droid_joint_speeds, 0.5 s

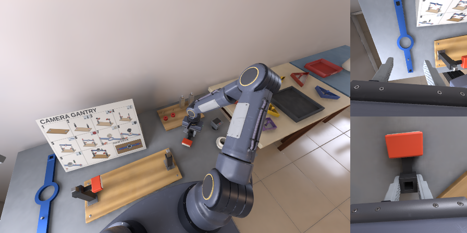R joints 33 44 19 107 -58 38 -102, 426 -309 15, 0 0 -100, 75 66 0, 31. L joints 13 16 -10 77 -16 80 -36, 439 440 322, 0 0 -100, -27 -96 0, 62. Torso joints 502. Base. Camera 42 -31 759, 57 -25 -78, -41 -91 0

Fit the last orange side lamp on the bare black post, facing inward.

[-0.05, -0.12, 0.06, 0.03, 0.12, 0.10, 0.05, 1.00, 0.00, 0.00, 0.00, 0.00, 0.00, 0.00, 0.00, 0.44, 0.000, 0.000, 0.000, 0.000]
